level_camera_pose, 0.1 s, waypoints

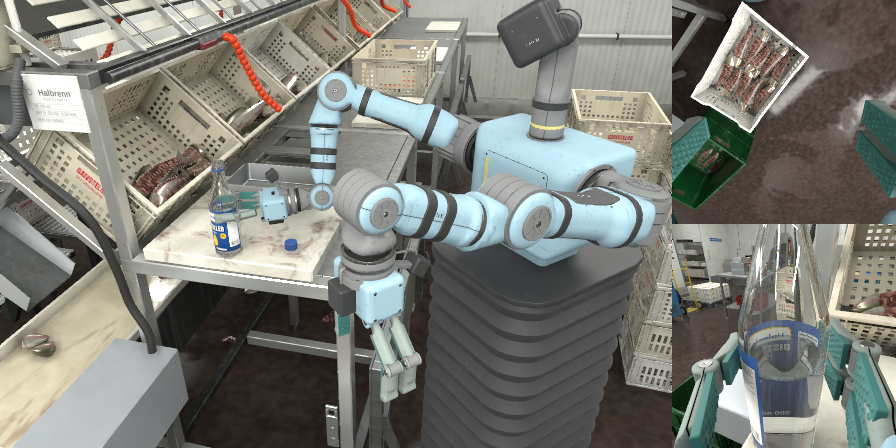R -279 563 1119, -99 7 -12, -12 0 99, 64. L 27 494 535, 0 100 0, 49 0 -87, 120. Camera 708, -1 48 88, 100 3 0
R430641530401507488488500599064 L507623384500600500549500413120

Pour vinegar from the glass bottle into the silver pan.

R431641530401507489489500599054
